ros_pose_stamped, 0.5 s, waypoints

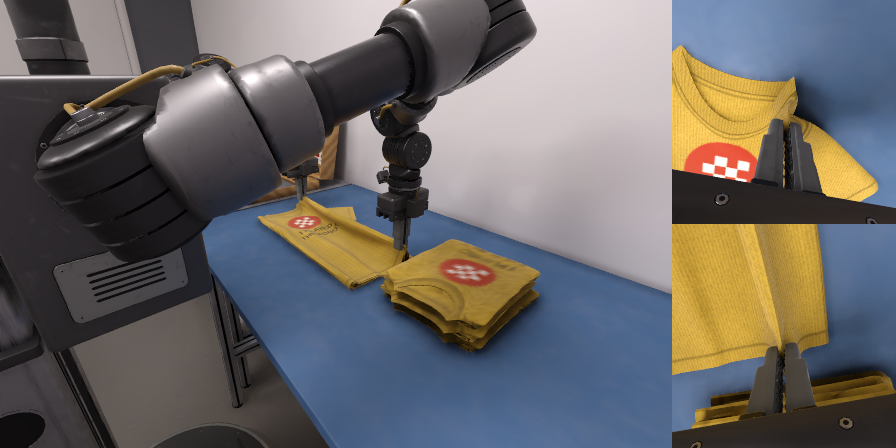R 544 -159 55, 0 0 -100, 100 -5 0, 5. L 573 276 54, -1 0 -100, 100 -6 -1, 4. Base. Camera 32 -565 382, 58 71 -40, 77 -64 -2
right_pose: {position: {x: 0.5443, y: -0.1590, z: 0.0549}, orientation: {x: 0.726, y: 0.688, z: 0.001, w: 0.000}}
right_gripper: {position: 0.0046}
left_pose: {position: {x: 0.5735, y: 0.2762, z: 0.0544}, orientation: {x: -0.728, y: -0.686, z: 0.002, w: 0.003}}
left_gripper: {position: 0.0041}
base: {forward: 0.0000, left: 0.0000, turn_left: 0.000}

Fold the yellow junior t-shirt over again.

right_pose: {position: {x: 0.5234, y: -0.1581, z: 0.0847}, orientation: {x: 0.726, y: 0.688, z: 0.000, w: 0.000}}
right_gripper: {position: 0.0067}
left_pose: {position: {x: 0.5533, y: 0.2769, z: 0.0844}, orientation: {x: -0.728, y: -0.686, z: 0.003, w: 0.003}}
left_gripper: {position: 0.0058}
